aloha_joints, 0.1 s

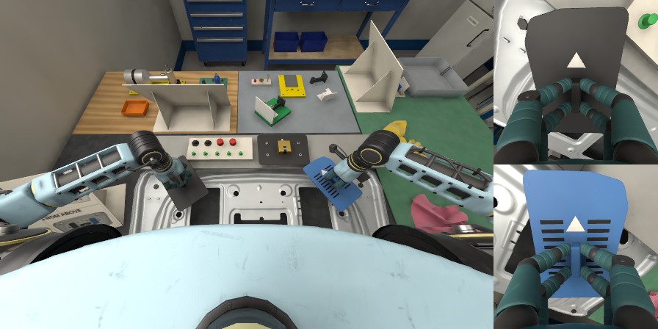R joints -1 78 -27 127 63 -76 98, 327 -323 68, 0 -1 -100, 58 -82 1, 8, tips 19 -12 130, 19 12 131, -19 12 131, -19 -12 131. L joints 18 66 -47 130 -125 85 0, 326 247 65, 0 0 -100, 58 -81 0, 7, tips 19 12 130, 19 -12 131, -19 -12 131, -19 12 131. Torso joints 916. Base. Head 0 64. Camera 114 0 634, 43 0 -90, 0 -100 0
[0.309, 1.151, -0.812, 2.261, -2.182, 1.492, -0.001, 0.07, 0.019, 0.012, 0.130, 0.019, -0.012, 0.131, -0.019, -0.012, 0.131, -0.019, 0.012, 0.131, -0.020, 1.366, -0.467, 2.216, 1.092, -1.327, 1.711, 0.07, 0.019, -0.012, 0.130, 0.019, 0.012, 0.131, -0.019, 0.012, 0.131, -0.019, -0.012, 0.131, 0.916, 0.000, 0.000, 0.000, 0.001, 1.120]

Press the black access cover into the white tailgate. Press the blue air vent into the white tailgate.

[0.284, 1.129, -0.894, 2.357, -2.270, 1.501, -0.093, 0.00, 0.019, -0.006, 0.121, 0.019, 0.018, 0.113, -0.019, 0.018, 0.113, -0.019, -0.018, 0.113, -0.122, 1.430, -0.471, 2.328, 1.040, -1.257, 2.035, 0.00, 0.019, 0.007, 0.121, 0.019, -0.018, 0.112, -0.019, -0.018, 0.112, -0.019, 0.018, 0.113, 0.916, 0.000, 0.000, 0.000, 0.002, 1.120]
